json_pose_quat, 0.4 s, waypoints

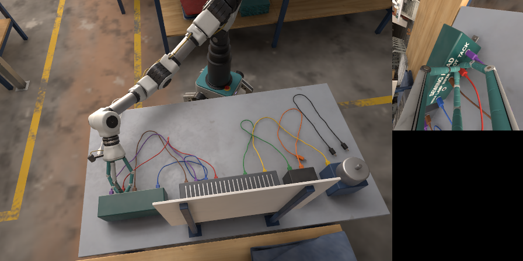R 71 -1049 62, 44 -61 -66, -38 53 -76, 3, tips 0 0 194, 11 5 198, -11 4 198. Base. Camera 506 -1121 1039, -27 40 -87, 88 47 -6
{"arm": {"position": [0.071, -1.049, 0.062], "rotation": [0.127, -0.277, 0.867, -0.395], "gripper": 0.003, "thumb": [0.000, 0.000, 0.194], "index": [0.011, 0.005, 0.198], "middle": [-0.011, 0.004, 0.198]}, "base": [0.000, 0.000, 0.000]}

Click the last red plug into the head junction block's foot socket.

{"arm": {"position": [0.075, -1.055, 0.058], "gripper": 0.035, "thumb": [0.000, 0.015, 0.187], "index": [-0.023, -0.014, 0.181], "middle": [0.024, -0.014, 0.180]}}
